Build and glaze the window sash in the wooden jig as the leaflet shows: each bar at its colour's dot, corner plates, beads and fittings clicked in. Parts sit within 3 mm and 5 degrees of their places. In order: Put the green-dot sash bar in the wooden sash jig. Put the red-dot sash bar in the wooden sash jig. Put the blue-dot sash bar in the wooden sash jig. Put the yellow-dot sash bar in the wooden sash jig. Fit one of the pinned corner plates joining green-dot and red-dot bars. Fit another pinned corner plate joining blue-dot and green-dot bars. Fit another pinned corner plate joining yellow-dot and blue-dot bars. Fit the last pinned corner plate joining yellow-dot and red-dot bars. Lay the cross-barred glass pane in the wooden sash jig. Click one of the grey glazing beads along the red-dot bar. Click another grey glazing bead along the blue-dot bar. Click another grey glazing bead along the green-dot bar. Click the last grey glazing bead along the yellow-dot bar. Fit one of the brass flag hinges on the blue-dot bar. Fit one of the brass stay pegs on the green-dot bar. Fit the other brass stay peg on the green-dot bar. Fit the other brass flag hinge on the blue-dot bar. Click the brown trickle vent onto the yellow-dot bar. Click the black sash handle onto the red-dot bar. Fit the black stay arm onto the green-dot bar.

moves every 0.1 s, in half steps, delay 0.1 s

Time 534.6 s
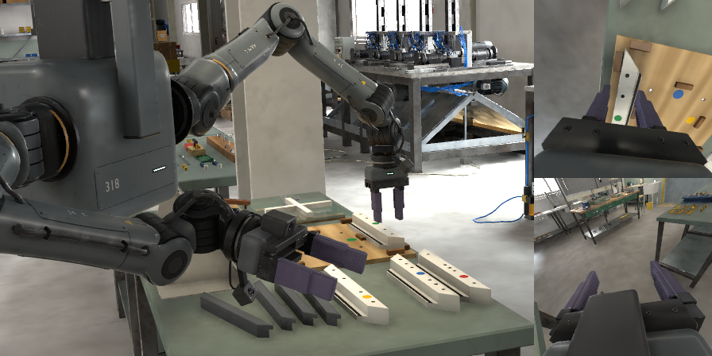C511 R521578488586526457455500411094e415542450 L567623719502600496403501474044e506505706

L533500400493500500500
L533500400493500500500
L533502400494500497500
L533502400494502497500
L533502400493502500500
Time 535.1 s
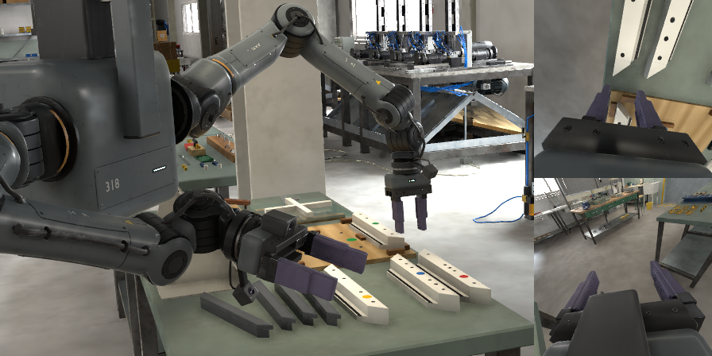C511 R521577488586526457455500411094e415542450 L575623691503600491404501474044e512506702

L535504401493500500500
L534506402495500499500
L529508407495500499500
L526508418494500497500
L521508437
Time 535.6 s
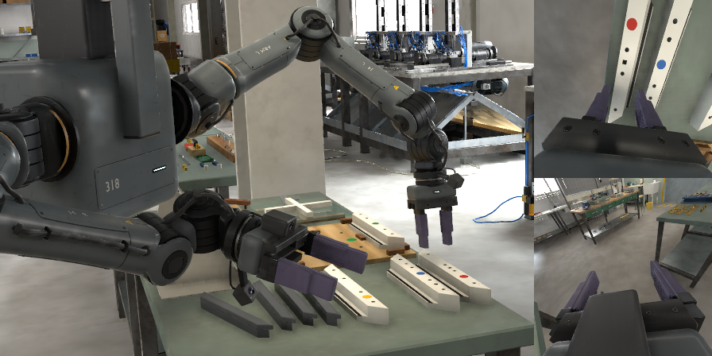C511 R521577488586526457455500411094e415542450 L584624664504599486403500474044e522508691

L514508460497500499500
L509506479
hold
hold
hold
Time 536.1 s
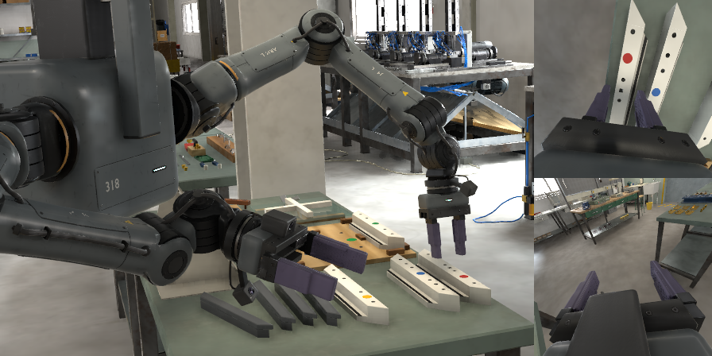C511 R521577488586526457455500411094e415542450 L587626654505598483403500474044e526510686

hold
L500518500
L500536500500502500500
L499540498
L499534498
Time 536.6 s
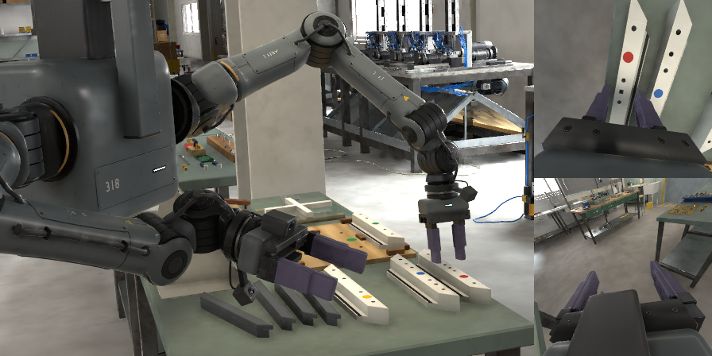C511 R521578488586526457455500411094e415542450 L587630654504598483403500475044e528512685

L500524500
L501516502
hold
L500502500
L500500500500500500460
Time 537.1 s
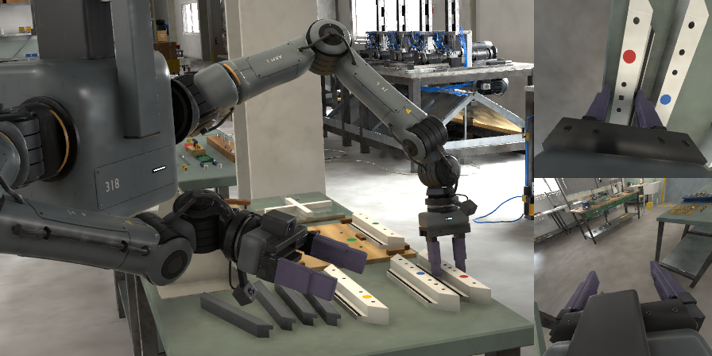C511 R521578488586526457455500411094e415542450 L587636654504598483403500475044e530515684

L500500500500500500460
L500500500500500500460
L500500500500500500460
L500500500500500500470
hold
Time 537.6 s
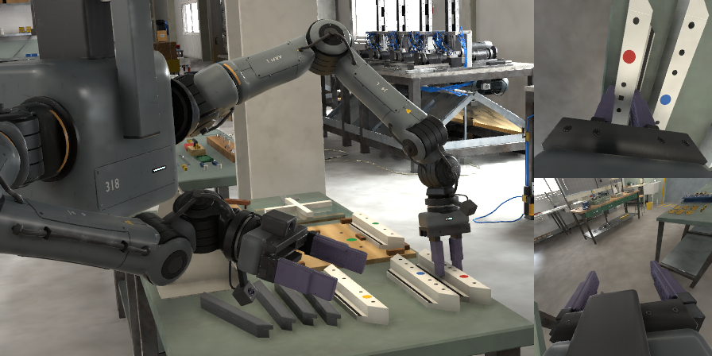C511 R521578488586526457455500411094e415542450 L587636654505598483403500475029e530515684

L500496500
L500474500
L500448500
L503444501e481474515
L500456500
L499476498
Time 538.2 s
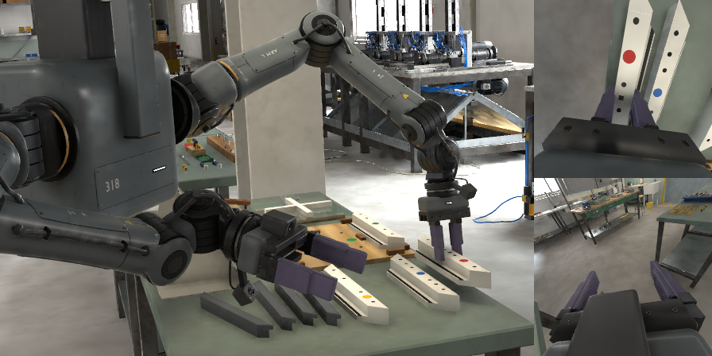C511 R521578488586526457455500410094e415542450 L587626654505598483403500475029e526510687

L500492500
hold
hold
L487492521500490500500
L470486548501480502500
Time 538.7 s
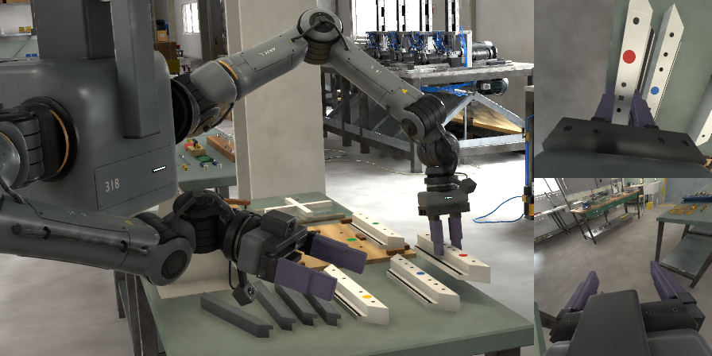C511 R521578488586526457455500411094e415542450 L587624654505598483403500474029e526510687

L456484572502472503500
L450486585504468502500
L446488587504466502500
L443490586502464503500
L443492586502464503500
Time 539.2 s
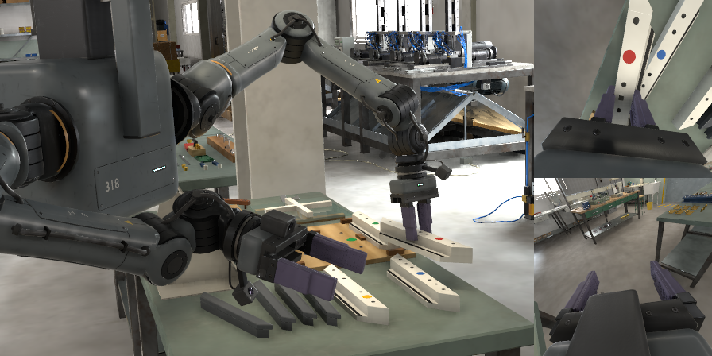C511 R521578488586526457455500410094e415542450 L574621675507599487415499448029e512509704

L444494588503464501500
L444494588503464501500
L444492588503464501500
L445492589503464501500
L445494589501464502500
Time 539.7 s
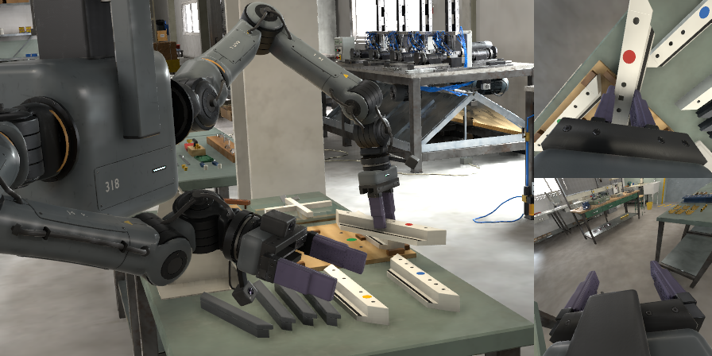C511 R521578488586526457455500410094e415542450 L559619699510599492438500422029e494504713

L444496588500464500500
L444496588502464499500
L443496589502464499500
L444496588502464499500
L444496588502464499500
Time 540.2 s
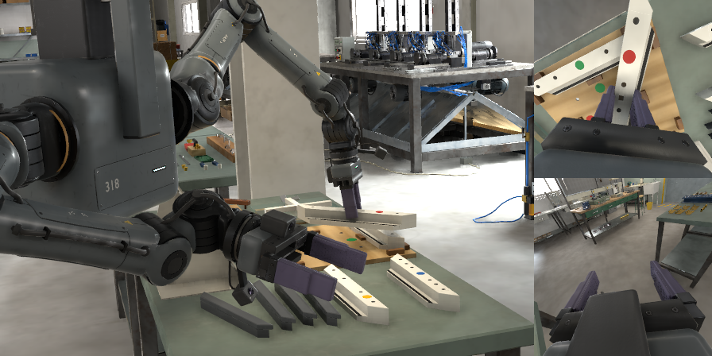C511 R521578488586526457455500410094e415542450 L543619723513599496469501405029e482497715

L444498588501464497500
L445500589501464497500
L444500588501464497500
L444500588500464496500
L446502587500464496500
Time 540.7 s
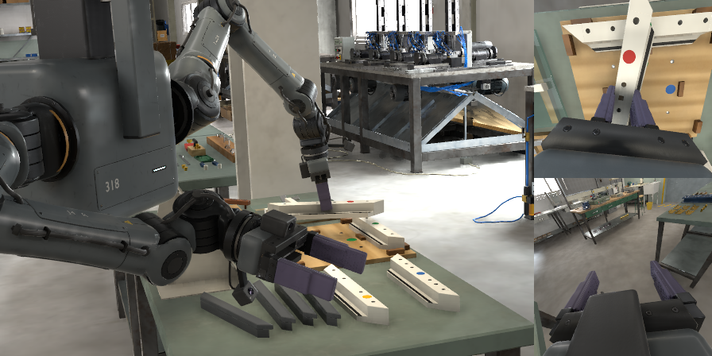C511 R521578488586526457455500410094e415542450 L527619750516599502507501400029e470496717

L452506576501468497500
L462510561499474498500
L477516536499486498500
L490518515
L498512501
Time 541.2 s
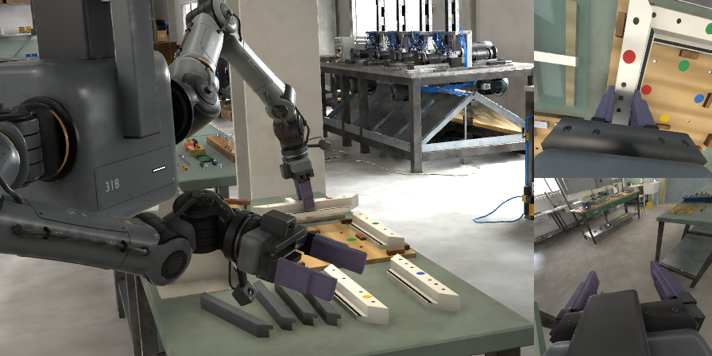C511 R521578488586526457455500410094e415542450 L518622764517598504526500403029e467500720

hold
hold
L501498502500498500500
hold
hold
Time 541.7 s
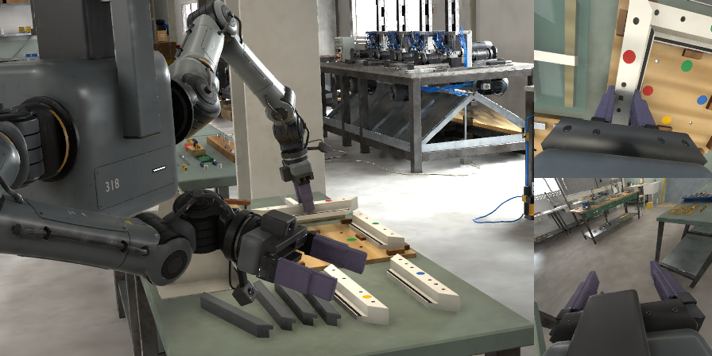C511 R521578488586526457455500411094e415542450 L518623764517598505526500404029e467501720

L500498500
L500502500
L500506500
L500510500
L501510502
L501510502
